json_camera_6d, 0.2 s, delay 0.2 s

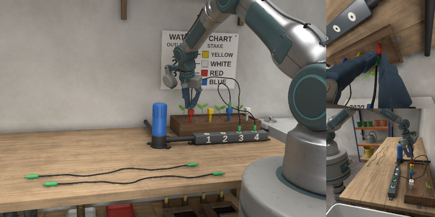R 115 -15 1275, 10 84 53, -87 -18 45, 10. Base. Camera 405, 3 -98 -22
{"arm": {"position": [0.115, -0.015, 1.275], "rotation": [-0.479, 0.507, -0.716, -0.872, -0.183, 0.454], "gripper": 0.010}, "base": [0.000, 0.000, 0.000]}

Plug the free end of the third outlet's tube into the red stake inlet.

{"arm": {"position": [0.116, -0.016, 1.274], "rotation": [-0.479, 0.505, -0.718, -0.872, -0.183, 0.453], "gripper": 0.023}, "base": [0.000, 0.000, 0.000]}
